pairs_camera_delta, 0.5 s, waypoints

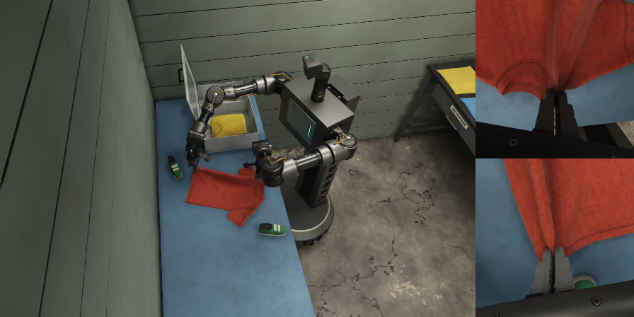R -241 54 2095, 0 60 80, -20 78 -59, 4. L 127 115 2047, -1 60 80, 20 -78 59, 4. Base. Camera 1772, 0 -60 -80

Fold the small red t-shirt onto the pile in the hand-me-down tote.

R: position x=+10 y=-34 z=-62 rotation rx=-0.1 ry=+2.4 rz=+3.3 grip=-1 | L: position x=+0 y=-18 z=-74 rotation rx=-0.3 ry=+2.8 rz=+3.3 grip=-1 | base forward=+0 left=+0 turn_left=+0.0
